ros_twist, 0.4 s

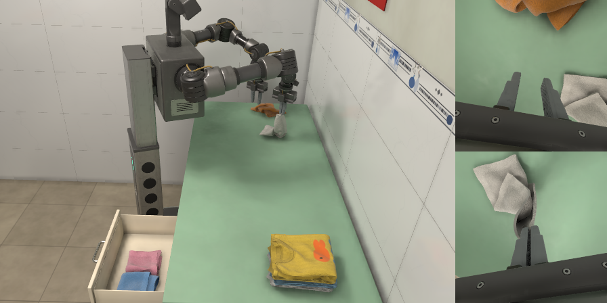R 579 -49 964, 1 7 -100, 64 -76 -5, 2. L 558 227 903, 0 0 -100, 56 -83 -1, 32. Base. Camera -310 -1638 1838, 30 79 -53, 94 -34 3

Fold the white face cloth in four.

right_twist: {linear: {x: -0.058, y: 0.008, z: 0.180}, angular: {x: 0.11, y: -0.05, z: 0.51}}
right_gripper: {position: 0.000}
left_twist: {linear: {x: 0.000, y: 0.000, z: 0.000}, angular: {x: 0.00, y: 0.00, z: 0.00}}
left_gripper: {position: 0.032}
cmd_vel: {linear: {x: 0.000, y: 0.000}, angular: {z: 0.000}}
